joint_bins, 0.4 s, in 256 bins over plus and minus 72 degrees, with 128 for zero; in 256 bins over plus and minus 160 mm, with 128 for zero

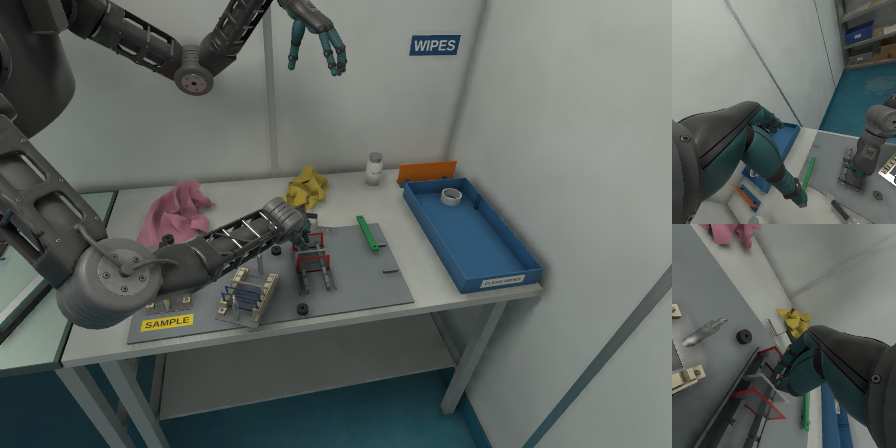R joints 35 34 -67 85 70 -32 -67, 521 -54 881, 42 7 -90, -3 100 6, 5, tips 15 37 125, 24 57 126, 6 56 125, -10 40 66. L joints 46 15 -18 104 49 -98 -1, 567 96 1271, 1 -15 -99, -74 66 -10, 96, tips 15 12 123, 21 -106 124, 4 -106 125, -13 -107 122. Torso joints 519. Base. Camera 406 -808 1568, 20 75 -63, 98 -21 5

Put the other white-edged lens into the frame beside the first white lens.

127 126 128 122 134 130 120 26 128 127 128 128 129 128 128 129 128 128 128 128 128 128 128 128 128 128 128 255 128 128 128 128 128 128 128 128 128 128 128 128 128 128 128 128
